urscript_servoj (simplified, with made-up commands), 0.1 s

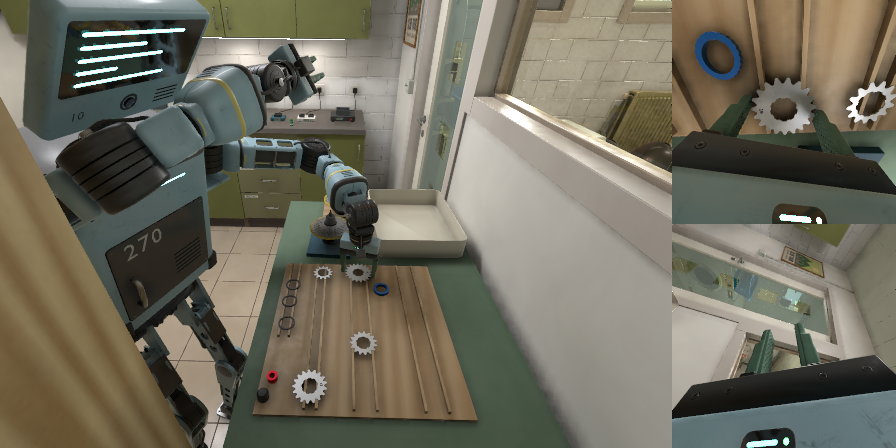R joints 130 -12 -82 73 108 -8 67, 322 356 579, 3 100 2, -54 0 84, 29. L joints 87 51 -91 93 -99 80 -39, 482 309 28, 0 0 -100, -99 -14 0, 84. Torso joints 507. Base. Camera 715 -392 688, -34 76 -55, 91 41 1
right: servoj([2.2731, -0.2118, -1.4292, 1.2784, 1.8903, -0.1415, 1.1662])
right: rq_move(187)
left: servoj([1.5240, 0.8899, -1.5869, 1.6197, -1.7228, 1.3900, -0.6877])
left: rq_move(61)
set_torso([0.507])
set_base([0.000, 0.000, 0.0000])

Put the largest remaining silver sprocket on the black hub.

right: servoj([2.2723, -0.2120, -1.4288, 1.2781, 1.8904, -0.1420, 1.1655])
left: servoj([1.5240, 0.8883, -1.5864, 1.6150, -1.7217, 1.3900, -0.6912])
left: rq_move(95)
set_base([0.000, 0.000, 0.0001])
